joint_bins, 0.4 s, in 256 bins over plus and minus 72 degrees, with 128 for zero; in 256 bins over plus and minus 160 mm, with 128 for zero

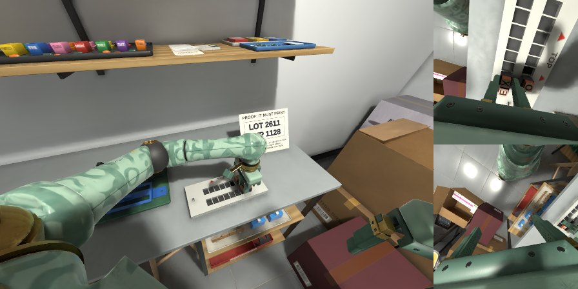R joints 109 55 -80 138 -114 121 -137, 328 -199 1057, -1 0 -100, 0 100 0, 110. L joints 72 22 -73 90 104 -117 58, 499 84 855, 0 0 -100, 70 71 0, 27. Torso joints 299. Base. Head 26 40. Camera 158 37 1344, 69 33 -64, 43 -90 0

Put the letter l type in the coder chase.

128 128 128 128 128 128 128 255 131 128 128 129 132 126 130 74 128 128 128 128 128 128
